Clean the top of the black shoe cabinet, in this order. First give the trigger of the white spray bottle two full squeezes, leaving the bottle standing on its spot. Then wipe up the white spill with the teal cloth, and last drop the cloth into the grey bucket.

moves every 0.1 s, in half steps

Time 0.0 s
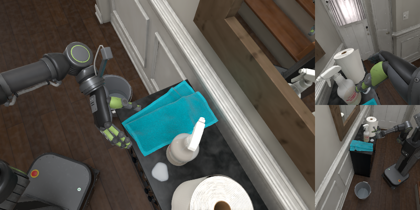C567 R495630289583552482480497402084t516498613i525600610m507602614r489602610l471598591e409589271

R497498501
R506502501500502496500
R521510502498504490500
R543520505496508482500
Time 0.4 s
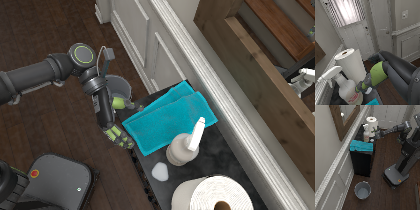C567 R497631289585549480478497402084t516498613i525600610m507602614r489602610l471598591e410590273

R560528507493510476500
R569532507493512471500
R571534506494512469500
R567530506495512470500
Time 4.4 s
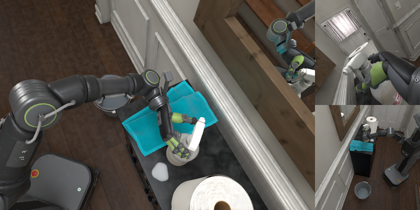C567 R538644285592517465464500407084t516498613i526600610m507602614r487546564l474544558e442611294

hold
hold
hold
Rt500506500i500495502m500494500
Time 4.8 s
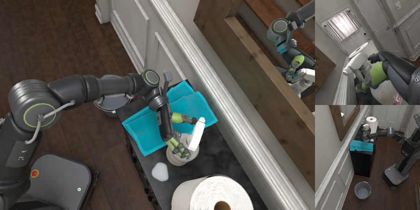C567 R538644285592517465464500407084t516498613i526600610m507602614r487546564l474544558e442611294

R498498499t500512500i500490503m500488500
Rt500512500i500490503m500488500
Rt500511500i500490502m500488500
Rt500497500i500489502m500488500
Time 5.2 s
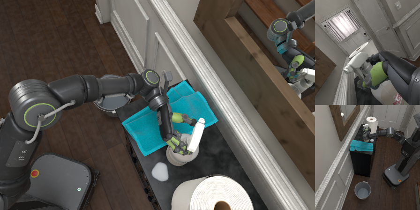C567 R538644285592517465464500407064t516509614i526590613m506589614r487546564l474544558e442611294

Ri500490501m500488500
Ri500491501m500488500
Ri500491501m500489500
Ri500491500m500501500
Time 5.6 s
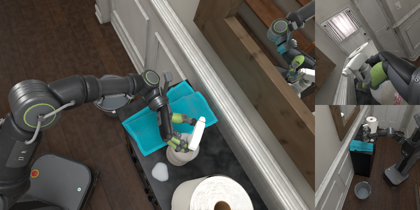C567 R538644284592517465464500407058t516503613i526578614m507577615r487546564l474544558e442611294

Rt500510500i499499500m500497499
Rt502530498i499495500m500490497r501500498l501500498
Rt503546492i498486499m499481494
Rt504545490i498481498m499478493r500500497
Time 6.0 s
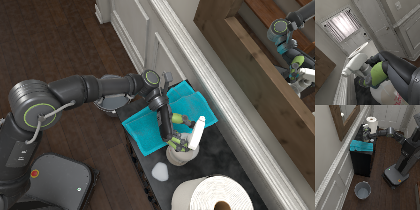C567 R538644284592517465464500407044t515515614i525576614m507575614r488546562l474544557e442611294

Rt506541485i498473494m499472490l501500498
Rt507540485i498473494m499471490r500500498
Rt507542484i498475494r500500498l500500498
Rt507545483i497480495m496476491r500500498l500500498
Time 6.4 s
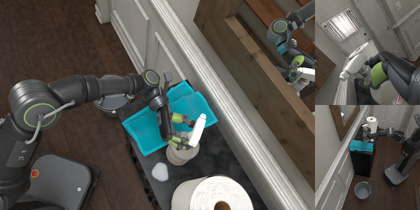C567 R538644284592517465464500407040t513512613i526567613m506567614r488546559l475544554e442611294

Rt509544486i498485496m499481492r500500498
Rt510543487i498486497m500483493r500500498l500500498
Rt510538490i499488497m501485494r500500498
Rt507535492i499490498m499486495
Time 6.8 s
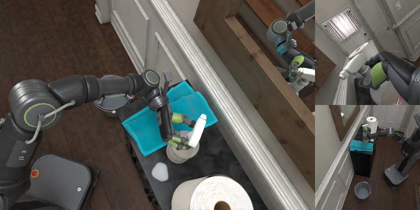C567 R538644285592517465464500407040t515512613i525568613m506567614r488546557l475544552e442611294

Rt507533493i499491498m500487495r500501498l500501499
Rt506531494m500488496
Rt503515498i500496499m499494498r500500499
Rt499500500i500501500m499500500r500499501l500499501
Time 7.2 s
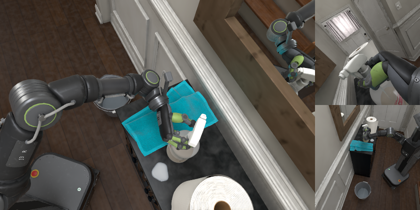C567 R538644285592517465464500407041t515511613i525568613m507567614r488547556l474545551e442611294

Rt500499500m499501500
Rt501500500i500502500m500502500
Rt500504500i500502500m500502500
Rt500504500i500503500m500502499
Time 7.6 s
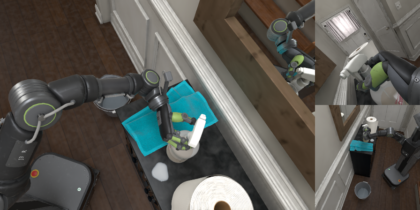C567 R538644285592517465464500407053t515502613i525571614m506571615r488546557l474544552e442611294

Rt500505500i500514500m500513499r500500503l500500501
Rt501503500i500521498m500521498
Rt500499501i501526496m500528498l500501503
Rt500496501i501520496m500517500r500500502l500500503
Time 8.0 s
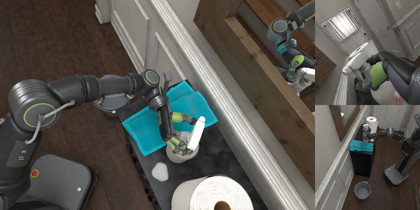C567 R538644285592517465464500407070t516503613i525588613m507590614r488545560l474544554e442611294

Ri501508498m500506500r500501504l500500504
Rt500499500i500499500m500498501
Rt500501500l500500502
Rt500502500
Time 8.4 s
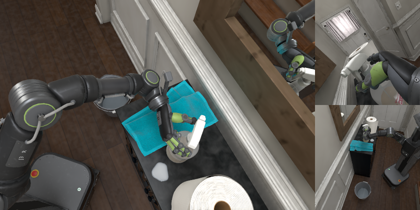C567 R538644285592517465464500407081t516499613i526595611m507596614r488546563l474544558e442611294

hold
Rt500502500
Rt500502500
Rt500502500
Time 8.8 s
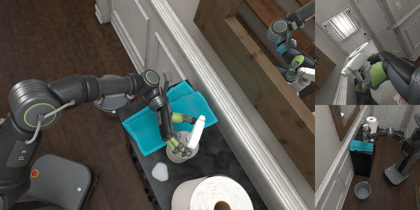C567 R538644285592517465464500407079t516500613i525595611m507596614r488546563l474544558e442611294

Rt500502500
hold
hold
hold
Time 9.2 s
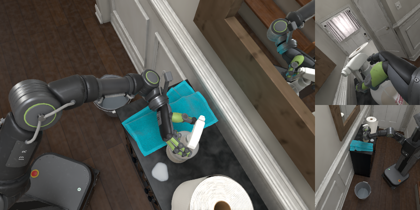C567 R538644285592517465464500407079t516500613i525595611m507596614r488546563l474544558e442611294

hold
Rt500502501
hold
hold
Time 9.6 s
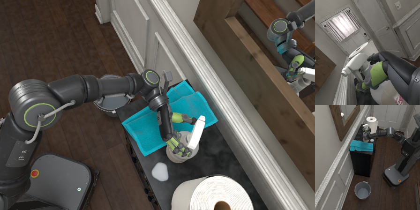C567 R538644285592517465464500407079t516501614i525595611m507596614r488546563l474544558e442611294

hold
hold
hold
Rt499501500
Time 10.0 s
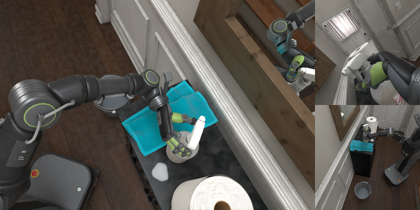C567 R538644285592517465464500407078t516501614i525595611m507596614r488546563l474544558e442611294

hold
hold
hold
hold
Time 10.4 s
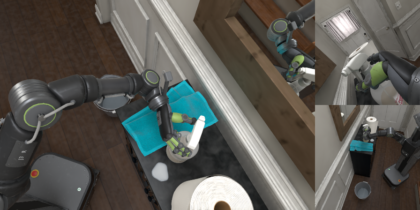C567 R538644285592517465464500407079t516501614i525595611m507596614r488546563l474544558e442611294

hold
hold
Rt500501499
hold
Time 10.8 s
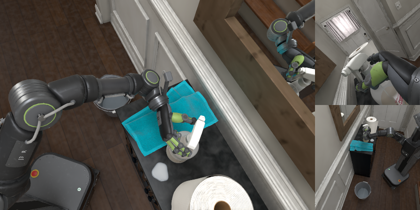C567 R538644285592517465464500407078t516501613i525595611m507596614r488546563l474544558e442611294

hold
Rt500501500
hold
hold
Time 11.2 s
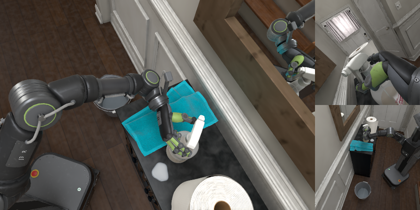C567 R538644285592517465464500407079t516500613i525595611m507596614r488546563l474544558e442611294

hold
Rt500502501
hold
hold
